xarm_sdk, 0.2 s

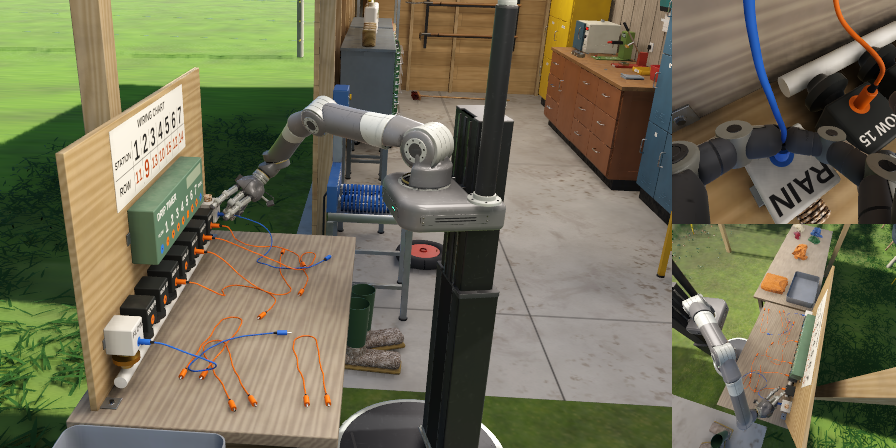R 620 -501 118, 67 33 -66, 17 80 57, 0, tips 0 -13 156, 30 96 176, 0 9 159, -30 99 174. Base. Camera 588 1739 1005, -15 -91 -38, -99 15 3
arm.set_servo_cartesian([620.2, -501.0, 118.0, 139.2, 28.6, 145.3])
arm.set_gripper_position(0)
arm.move_thumb(0.0, -12.9, 156.3)
arm.move_index(30.3, 95.8, 175.9)
arm.move_middle(0.0, 9.3, 158.6)
arm.move_ring(-30.3, 98.5, 174.2)
base.move(0.0, 0.0, 0.0)

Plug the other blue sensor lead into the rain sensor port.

arm.set_servo_cartesian([625.3, -502.7, 119.8, 139.3, 28.8, 145.4])
arm.set_gripper_position(2)
arm.move_thumb(0.0, -0.9, 148.3)
arm.move_index(30.3, 103.3, 171.8)
arm.move_middle(0.0, -11.7, 144.1)
arm.move_ring(-30.3, 102.5, 172.2)
base.move(0.2, 0.0, 0.0)
